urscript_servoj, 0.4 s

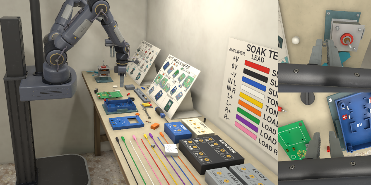R joints -4 40 6 110 -38 40 52, 433 -148 115, 0 0 -100, -21 -98 0, 16. L joints 20 29 15 97 -33 57 -79, 472 300 193, 0 0 -100, -100 2 0, 9. Torso joints 576. Base. Camera 44 -1730 646, 28 90 -34, 96 -29 3
servoj([-0.0645, 0.6911, 0.1026, 1.9140, -0.6667, 0.7060, 0.9076]) # right
rq_move(218) # right
servoj([0.3416, 0.4994, 0.2614, 1.6985, -0.5766, 0.9930, -1.3797]) # left
rq_move(234) # left
set_torso([0.576])
set_base([0.000, 0.000, 0.0000])

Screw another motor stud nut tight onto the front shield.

servoj([0.4001, 0.3418, 0.1940, 1.8671, -0.5213, 0.9232, -1.1944]) # left
rq_move(255) # left
set_base([0.000, 0.000, -0.0003])
